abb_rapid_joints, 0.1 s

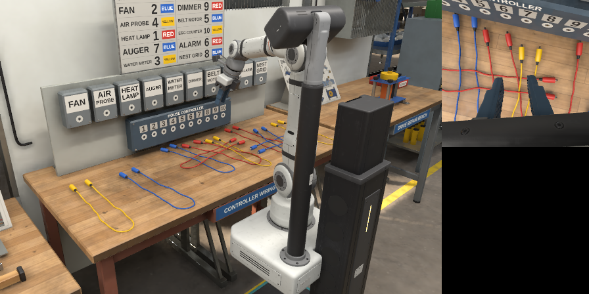R joints 14 -5 108 13 58 -36, 504 -67 209, 37 10 -92, 29 -96 1, 30. Torso joints 293. Base. Camera -616 932 661, 68 -61 -40, -67 -75 1
MoveAbsJ [14.0,-4.8,108.2,12.9,57.5,-35.9], vmax, fine, tool0;
g_MoveTo 29.5;
Set_torso [292.7];
Set_base [0.0,0.0,0.0];

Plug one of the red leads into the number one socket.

MoveAbsJ [14.0,-4.9,107.7,12.8,58.1,-35.8], vmax, fine, tool0;
Set_torso [266.8];
